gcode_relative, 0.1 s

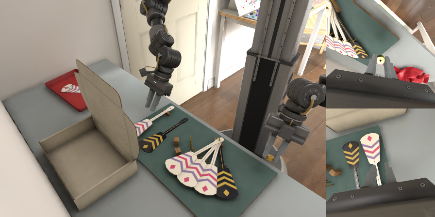R 464 -262 79, 49 -10 -86, -19 -98 1, 23. L 443 213 101, 46 -6 -88, -18 97 -16, 20. Base. Camera 1000 286 705, -57 -51 -64, -63 77 -5

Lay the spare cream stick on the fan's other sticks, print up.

T1 G91 G1 X0.4 Y5.4 Z-3.9
T2 G91 G1 X0.0 Y0.0 Z0.0 A0.0 B0.0 C0.0 S0.3
